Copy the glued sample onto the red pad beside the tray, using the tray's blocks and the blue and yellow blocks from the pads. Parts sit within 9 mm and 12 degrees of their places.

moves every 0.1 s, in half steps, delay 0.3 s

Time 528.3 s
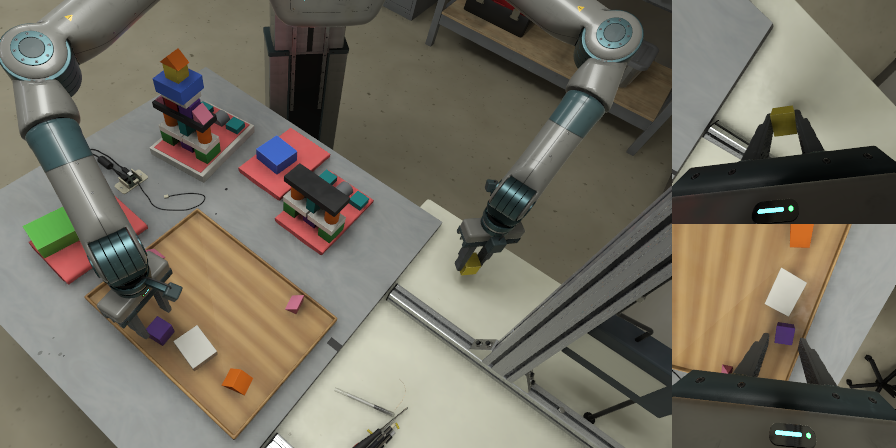C555 R435735343501600500452501412055e396632412 L609739390500600500599500516038e646621448

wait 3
R500510502500500502497
R500526502
R503544504498500502500
R503554504
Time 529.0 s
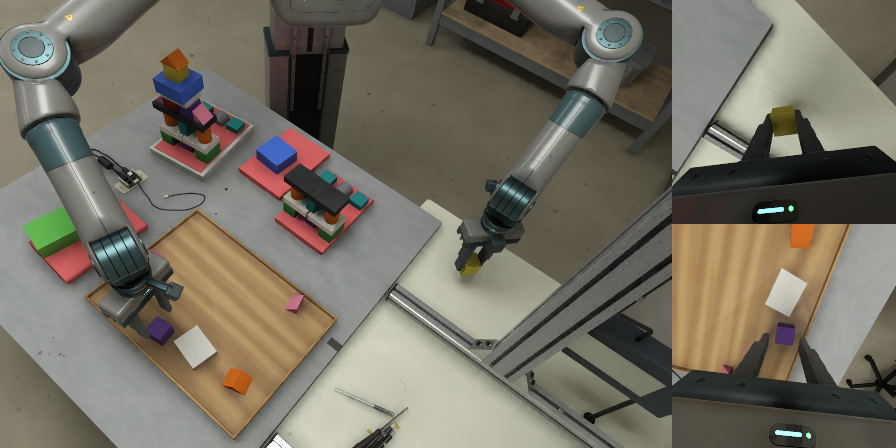C555 R435735344501600500452500412055e396632412 L609739390500600500599500516038e646621448

R500556502
R500552502
R500542502
R502530502
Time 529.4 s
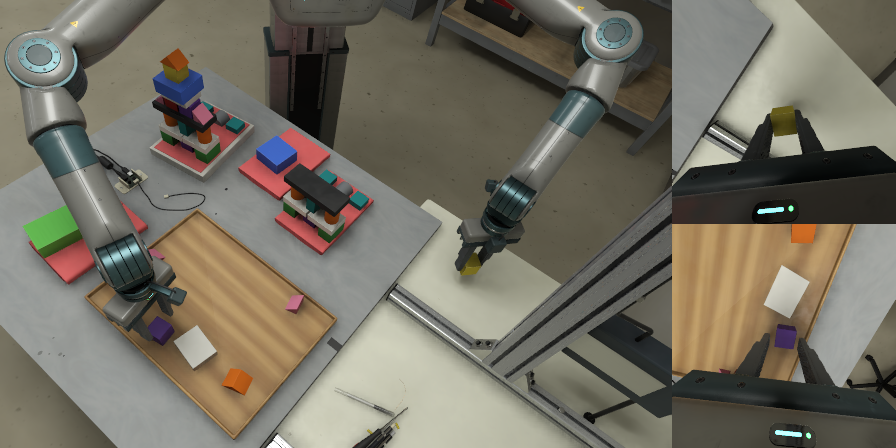C555 R436740344500600500452500412052e398636412 L609739390500600500599500516038e646621448

hold
R500506502
hold
R500498502500500500460
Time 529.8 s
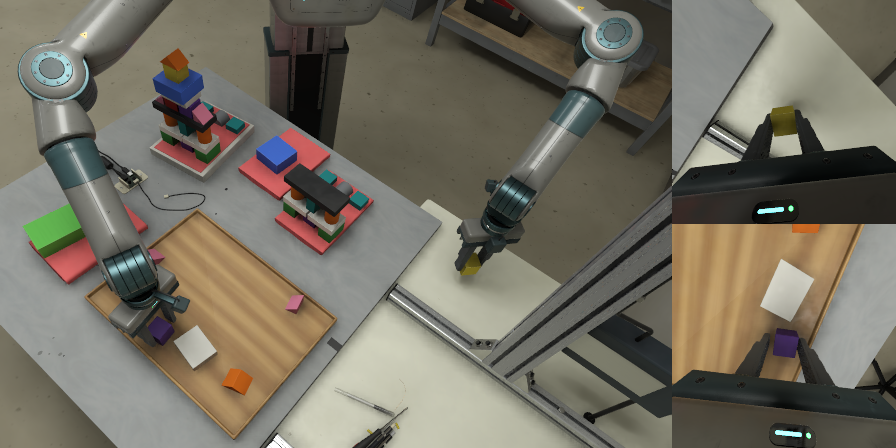C555 R436748344500600500452500412052e401640411 L609739390500600500599500516038e646621448

R500498502500502500460
R500498502500500500462
hold
R501498504500500500500
